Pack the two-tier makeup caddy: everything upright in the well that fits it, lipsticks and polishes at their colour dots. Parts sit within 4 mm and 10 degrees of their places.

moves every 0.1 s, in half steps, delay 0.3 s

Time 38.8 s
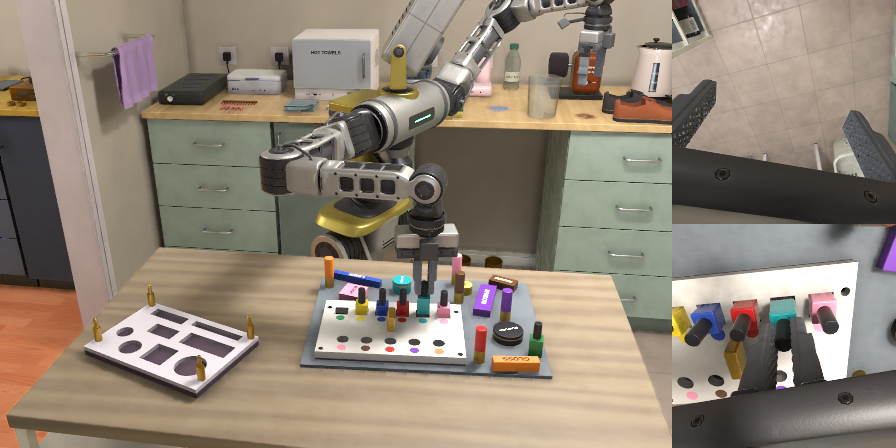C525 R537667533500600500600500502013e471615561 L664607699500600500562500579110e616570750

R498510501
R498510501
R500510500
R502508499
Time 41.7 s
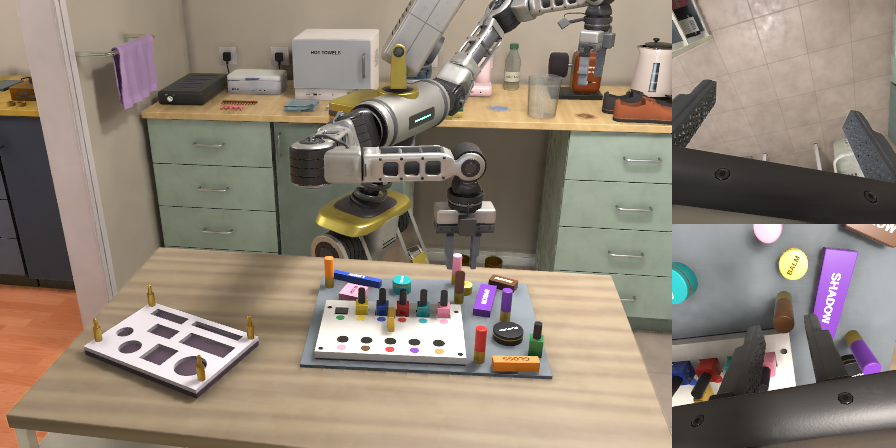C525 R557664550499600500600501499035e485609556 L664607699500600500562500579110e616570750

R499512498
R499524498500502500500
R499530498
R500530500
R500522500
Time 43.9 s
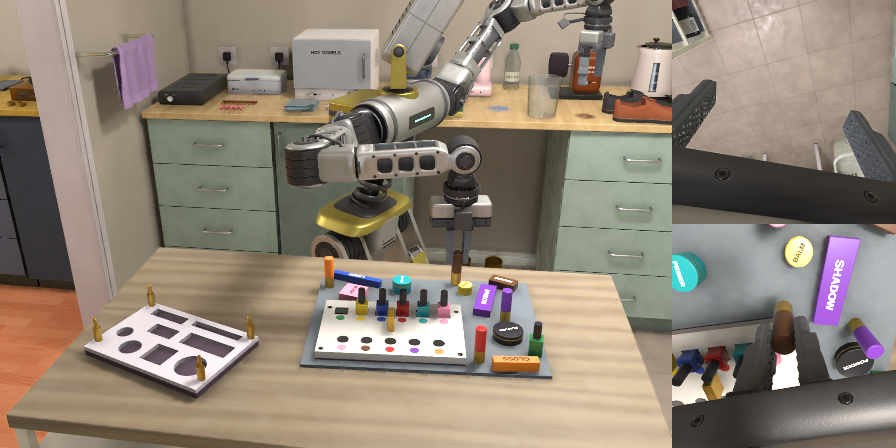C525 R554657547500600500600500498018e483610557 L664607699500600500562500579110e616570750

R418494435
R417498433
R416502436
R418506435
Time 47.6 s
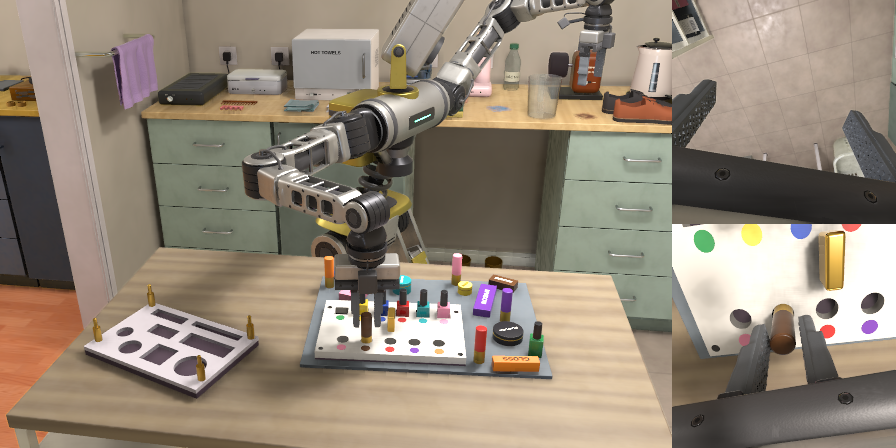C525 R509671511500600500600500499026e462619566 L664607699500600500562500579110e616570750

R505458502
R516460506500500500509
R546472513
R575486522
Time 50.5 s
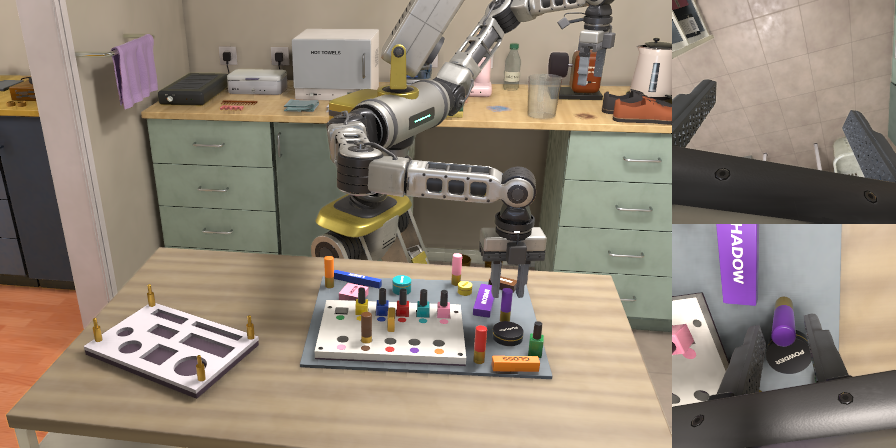C525 R576670532500600500600500498035e508613554 L664607699500600500562500579110e616570750

R500500500500500500479
hold
hold
hold
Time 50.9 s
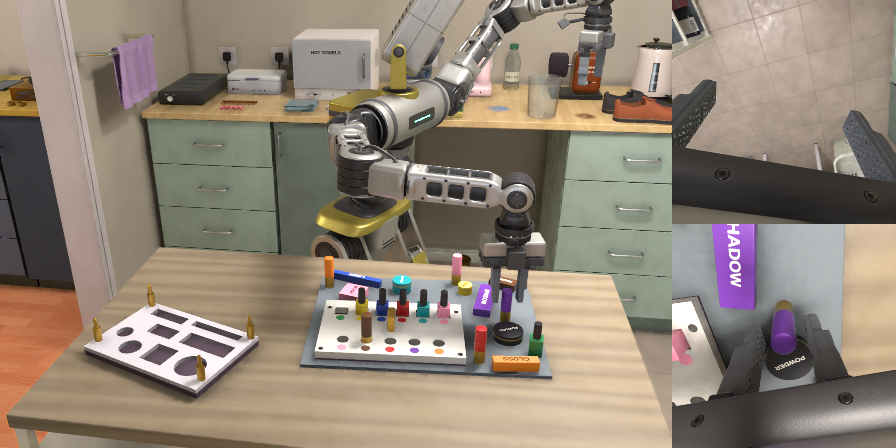C525 R576672532500600500600500498035e508614553 L664607699500600500562500579110e616570750

R500498500
R500484500
R495470498
R474458488
R449452476
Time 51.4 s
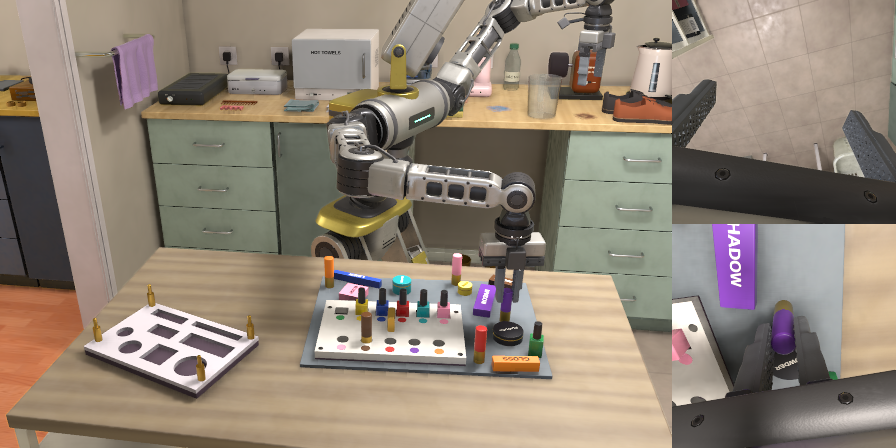C525 R576671532500600500600500498019e508613553 L664607699500600500562500579110e616570750

R426466465
R414482459
R410494456
R408500455
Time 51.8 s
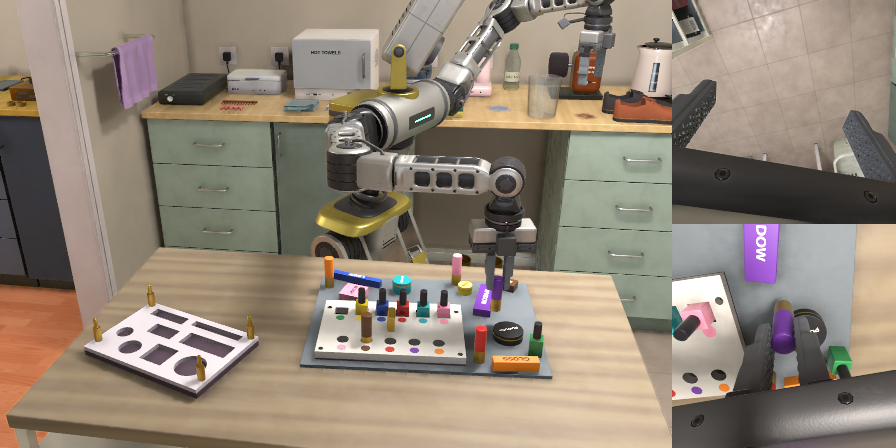C525 R568662528500600500600500498019e503611554 L664607699500600500562500579110e616570750

R408504455
R410506456
R419510461
R433514466
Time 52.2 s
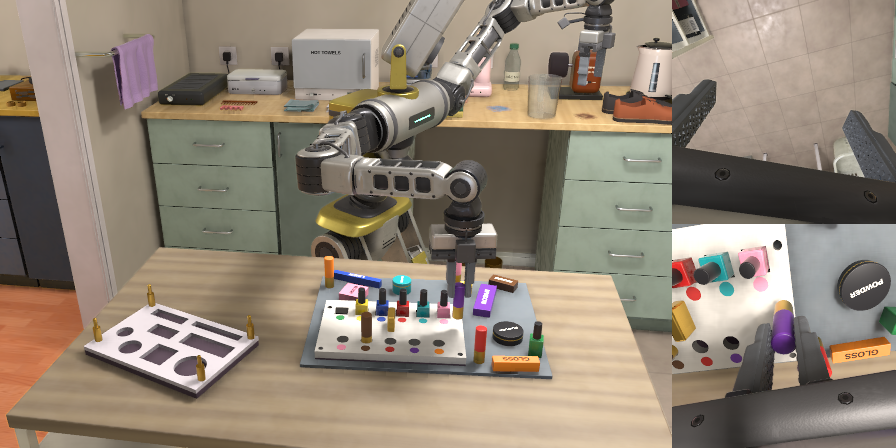C525 R548661518500600500600500498019e489612555 L664607699500600500562500579110e616570750

R456518477
R477518489
R492512497
hold
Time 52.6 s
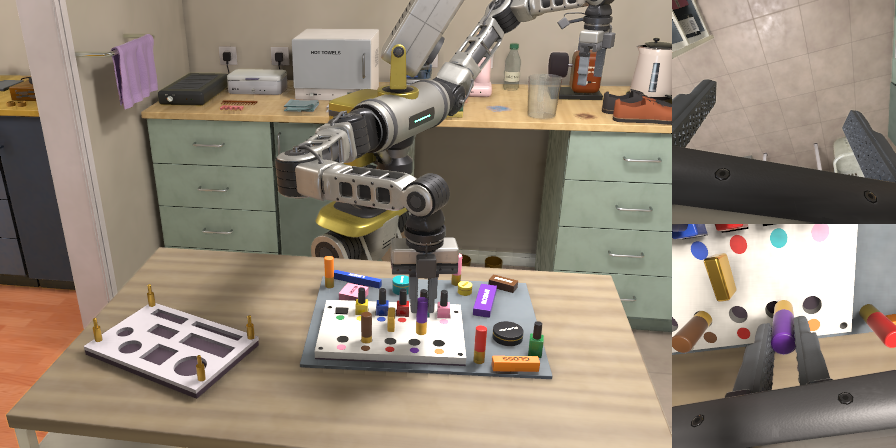C525 R532664510500600500600500498019e479615557 L664607699500600500562500579110e616570750

R500500500
hold
R500500500
R500504500
R500508500
R500508500
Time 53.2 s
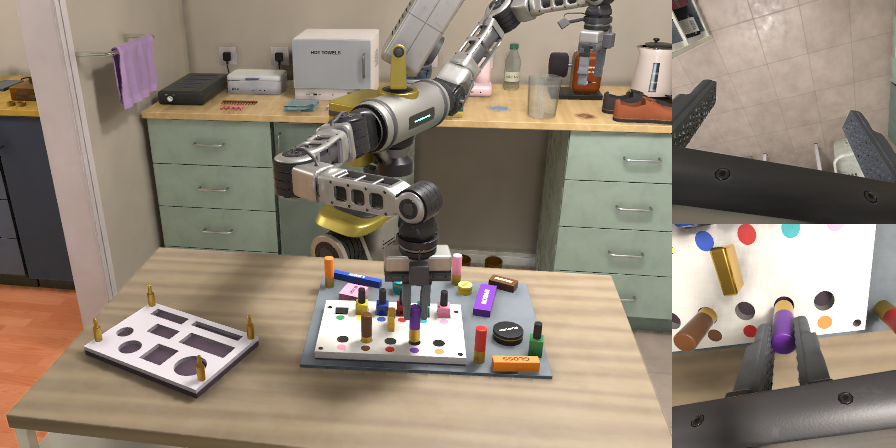C525 R530666509500600500600500498018e477615558 L664607699500600500562500579110e616570750

R501508502
R501510502
R500510500
R500508500
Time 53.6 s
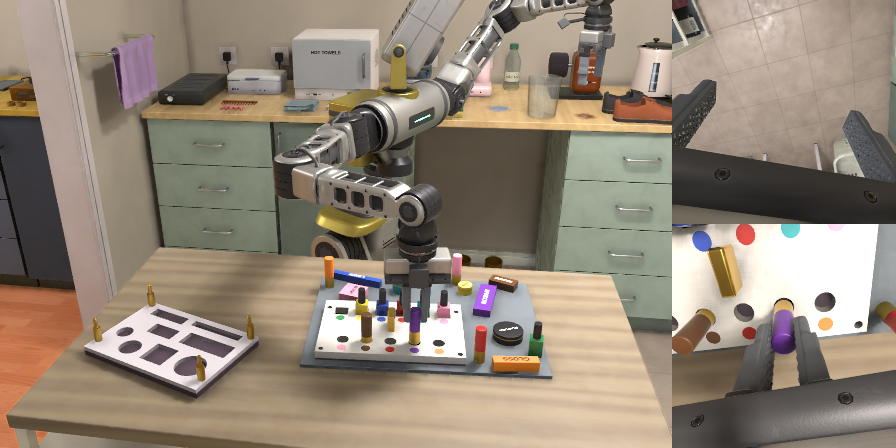C525 R530667509500600500600500498018e477616558 L664607699500600500562500579110e616570750

R500508500
R500510500e499494503
R500508500
hold
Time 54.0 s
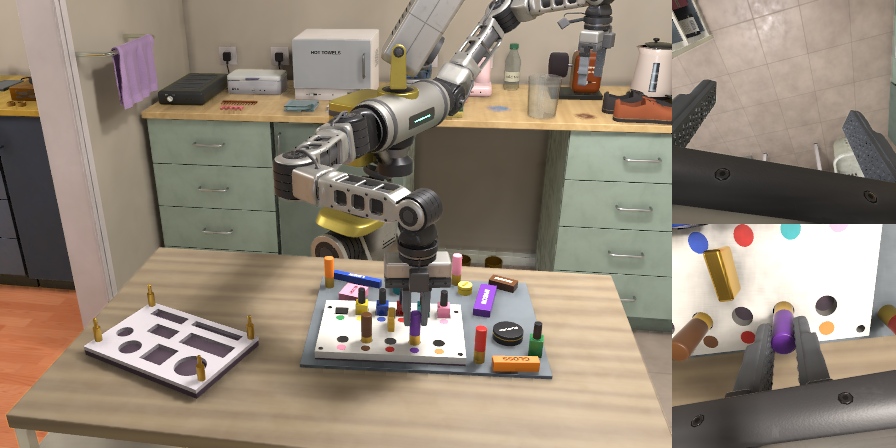C525 R530669509500600500600500498018e477616558 L664607699500600500562500579110e616570750

R500502500
hold
hold
R500500500500498500510
R500500500500498500508
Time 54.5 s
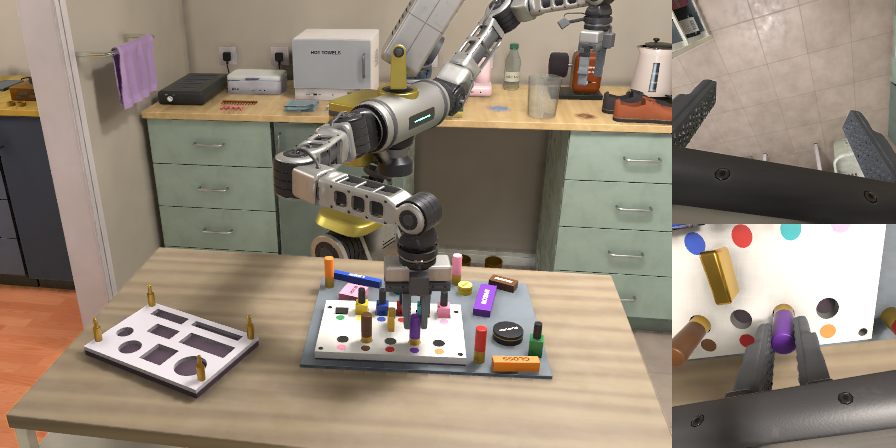C525 R530671509500600500600500498018e477615558 L664607699500600500562500579110e616570750

R500500500500500500500
hold
R500498500
R500486500
R500470500
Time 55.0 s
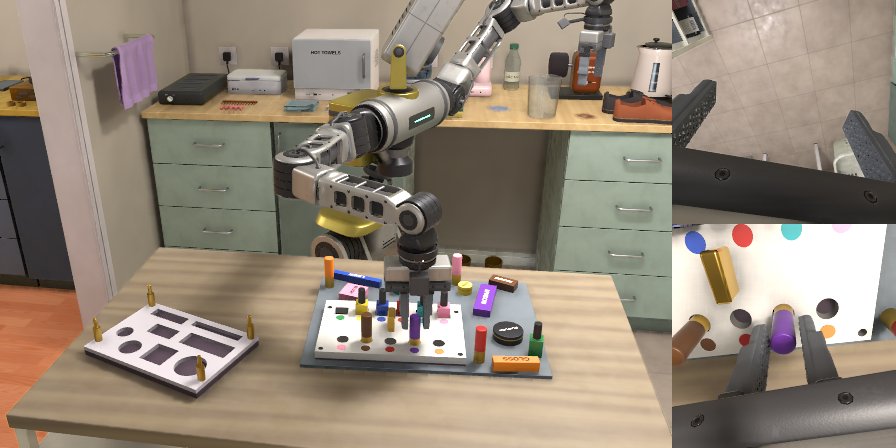C525 R530671509500600500600500499026e477615558 L664607699500600500562500579110e616570750

R504462498
R511462495500500500508
R536470487
R563480479
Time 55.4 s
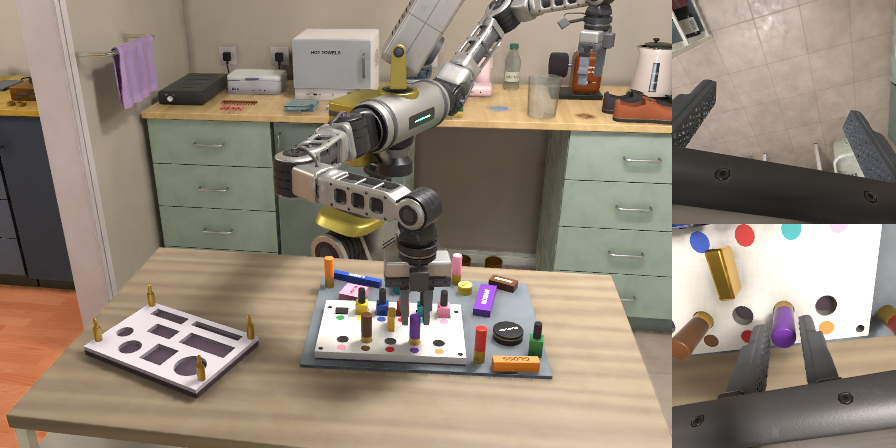C525 R530667509500600500600500499026e477615558 L664607699500600500562500579110e616570750

R583492474
R590496470
R582502472
R567508477
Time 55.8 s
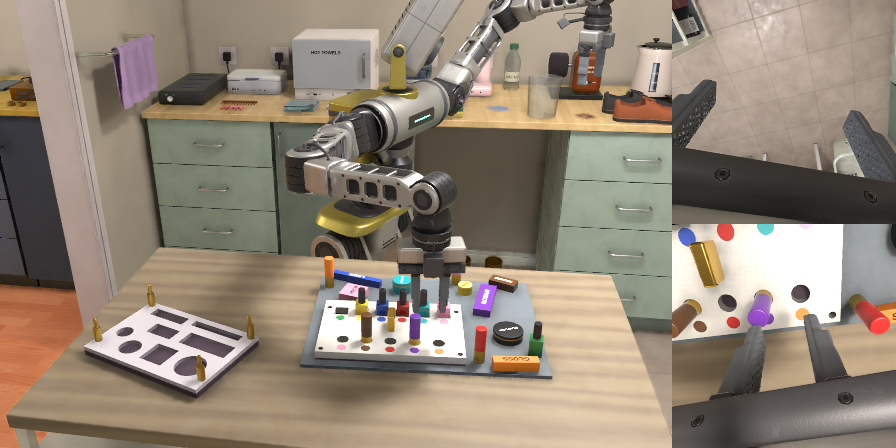C525 R538661506500600500600500499034e486612556 L664607699500600500562500579110e616570750

R540516486
R517518494
R503512496
hold
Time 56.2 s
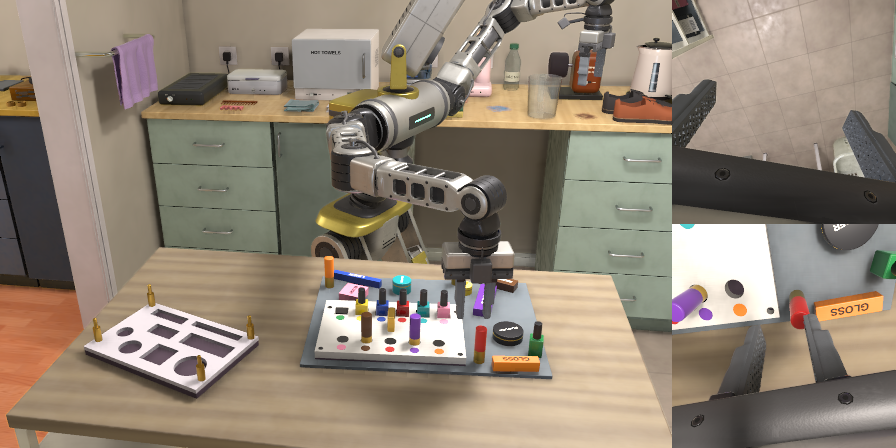C525 R555661501500600501600500499034e507611554 L664607699500600500562500579110e616570750

R500500500
hold
R500502500
R500512500
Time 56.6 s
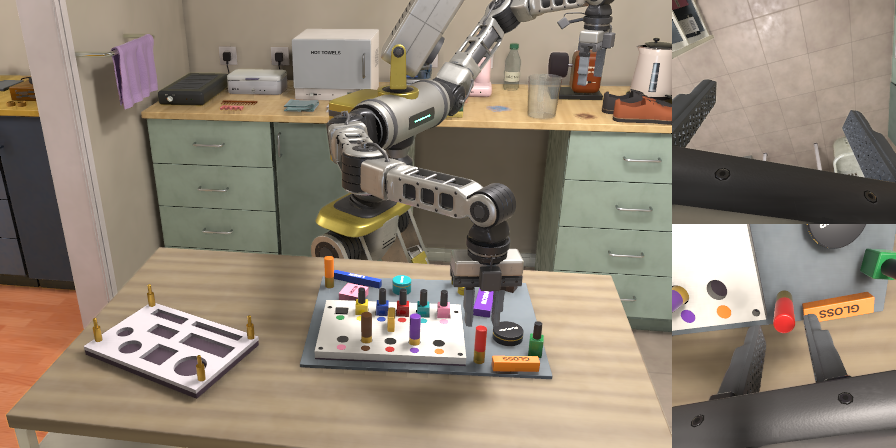C525 R558664500500600500600500499034e510612554 L664607699500600500562500579110e616570750

R500524500
R500530500
R500530500
R500522500
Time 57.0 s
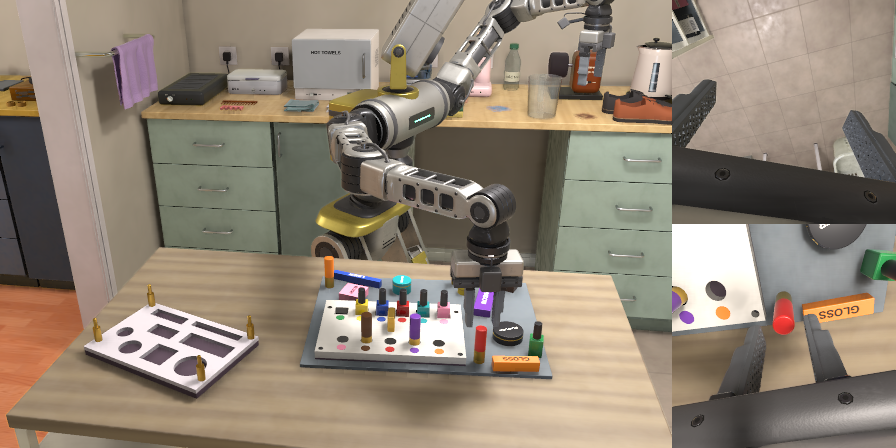C525 R558665500500600500600500499034e510613554 L664607699500600500562500579110e616570750

R500514500
R500506500
hold
R500500500500500500480
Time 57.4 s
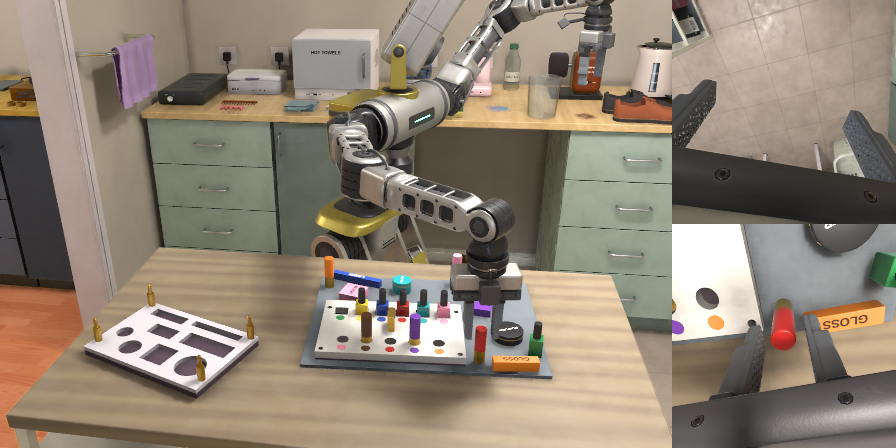C525 R558671500500600500600500499034e509615553 L664607699500600500562500579110e616570750

hold
hold
hold
R500498500
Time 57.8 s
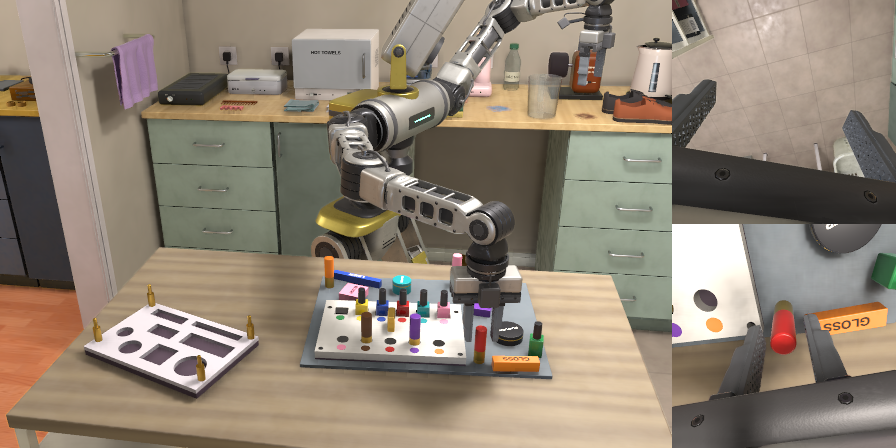C525 R558672500500600500600500499023e509616553 L664607699500600500562500579110e616570750

R500484500500500500496
R498466501
R491440504
R477424507
R452426512
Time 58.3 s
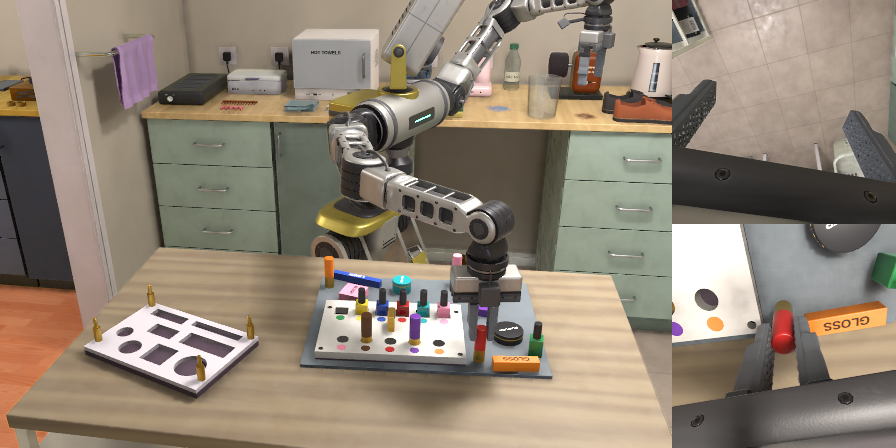C525 R558670500500600500600500499018e509615554 L664607699500600500562500579110e616570750

R432442519
R414458523e406488512
R406470525
R406480527
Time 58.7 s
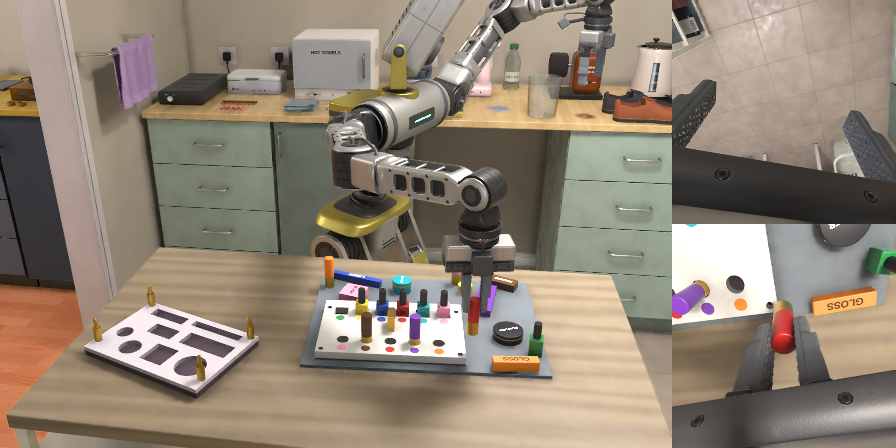C525 R552656501500600500600500499018e503610554 L664607699500600500562500579110e616570750

R414488523
R429516518
R448546516
R467568509
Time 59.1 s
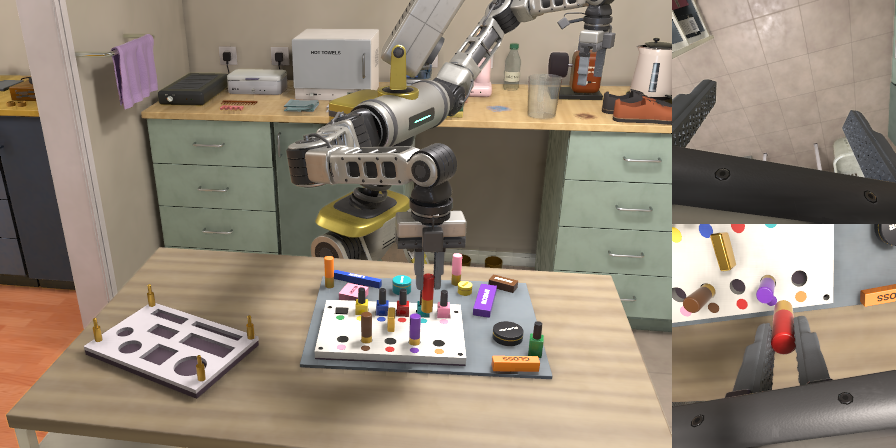C525 R532648507500600500600500499018e483609557 L664607699500600500562500579110e616570750

R484572503
R494558501
R498536501
R501516502
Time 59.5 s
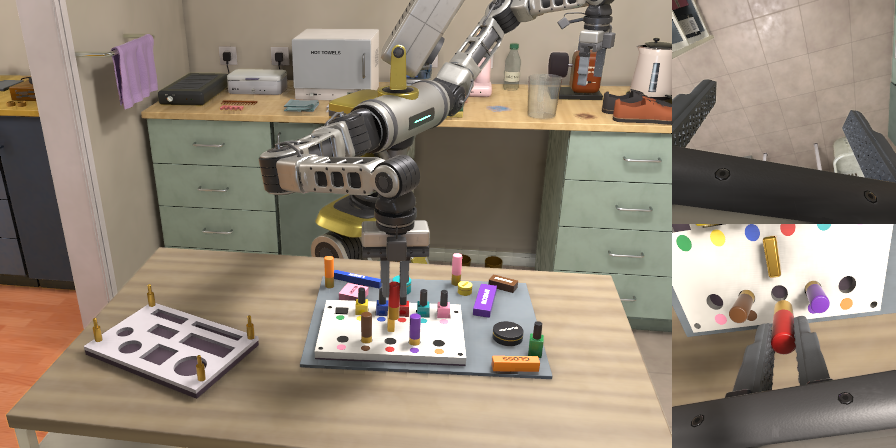C525 R520657510500600500600500499018e471615561 L664607699500600500562500579110e616570750

R500504500
hold
R500500500
hold
